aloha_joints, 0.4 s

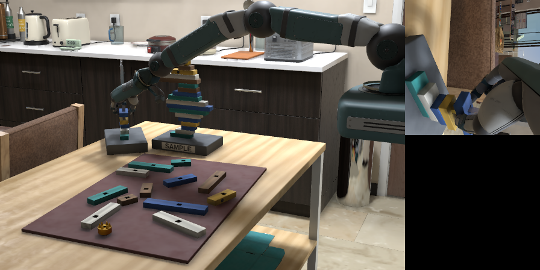R joints 2 74 46 8 -52, 887 -49 118, 39 -49 -78, 80 60 2, 12, tips 16 27 124, 15 64 125, 7 45 63. Torso joints 688. Base. Camera -113 1377 526, 43 -86 -27, -90 -44 -1
[0.039, 1.288, 0.797, 0.144, -0.910, 0.13, 0.016, 0.027, 0.124, 0.015, 0.064, 0.125, 0.007, 0.045, 0.063, 0.688, 0.000, 0.000, 0.000]

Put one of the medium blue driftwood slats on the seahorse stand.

[0.039, 1.322, 0.775, 0.129, -0.911, 0.00, 0.016, 0.033, 0.123, 0.016, 0.060, 0.124, 0.007, 0.045, 0.063, 0.688, 0.000, 0.000, 0.000]
